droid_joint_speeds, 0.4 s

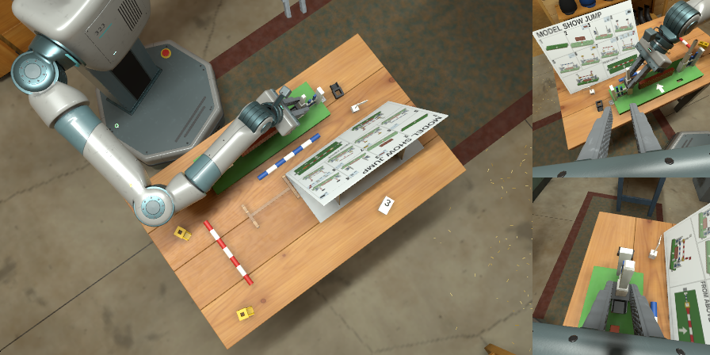R joints 78 20 -82 100 -108 58 12, 635 110 936, 24 59 -77, 93 -37 1, 29. L joints 80 69 -45 132 -84 82 25, 507 261 1152, 49 -41 -77, -64 -77 0, 31. Torso joints 669. Base. Camera 760 -302 2292, -7 12 -99, 85 53 1

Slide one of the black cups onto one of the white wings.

[-0.03, 0.00, -0.01, 0.00, -0.03, -0.02, -0.01, 1.00, 0.00, 0.00, 0.00, 0.00, 0.00, 0.00, 0.00, 0.76, 0.000, 0.000, 0.000, 0.000]
